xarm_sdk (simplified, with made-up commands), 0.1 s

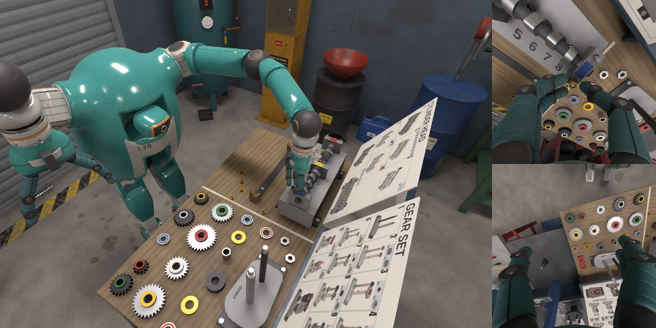R 418 -319 1205, 0 0 -100, 0 100 0, 126, tips 0 -75 146, 12 74 147, -12 74 147. L 622 181 981, -1 -1 -100, 76 -64 0, 16, tips 0 17 145, 12 -16 146, -12 -16 146. Base. Camera 901 -341 1629, -49 53 -70, 73 69 1
right.set_servo_cartesian([418.1, -318.8, 1204.6, 179.7, 0.0, 180.0])
right.set_gripper_position(850)
right.move_thumb(0.0, -74.9, 145.6)
right.move_index(11.5, 73.6, 146.7)
right.move_middle(-11.5, 73.6, 146.7)
left.set_servo_cartesian([621.9, 181.5, 980.5, -179.8, 0.7, 49.8])
left.set_gripper_position(109)
left.move_thumb(0.0, 17.2, 145.3)
left.move_index(11.5, -16.2, 146.1)
left.move_middle(-11.5, -16.0, 146.2)
base.move(0.0, 0.0, 0.0)

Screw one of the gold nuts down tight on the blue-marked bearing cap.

right.set_servo_cartesian([418.0, -319.0, 1204.8, 179.7, 0.0, 180.0])
left.set_servo_cartesian([622.3, 182.4, 980.5, -179.8, 0.2, 78.3])
left.set_gripper_position(111)
left.move_thumb(0.0, 17.2, 145.4)
left.move_index(11.5, -16.3, 146.0)
left.move_middle(-11.5, -16.1, 146.2)
base.move(-0.1, 0.2, 0.0)
